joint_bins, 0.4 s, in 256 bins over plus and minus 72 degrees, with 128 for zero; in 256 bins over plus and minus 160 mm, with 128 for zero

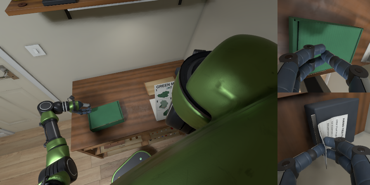R joints 68 40 49 -13 -95 -34, 327 -835 916, 31 -35 -88, 77 -44 45, 0, tips 0 -5 142, 12 7 145, -12 7 144. L joints -9 26 65 70 -98 88, 567 -28 946, -14 -48 -87, -25 -83 50, 0, tips 0 4 144, 12 -6 146, -12 -4 146. Torso joints 717. Base. Head -41 57. Camera 86 -49 1709, 40 -35 -84, -66 -75 0

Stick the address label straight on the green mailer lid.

130 122 152 136 119 126 0 128 128 128 128 128 128 128 128 128 128 128 128 128 128 128 0 128 128 128 128 128 128 128 128 128 128 128 128 128 128 128
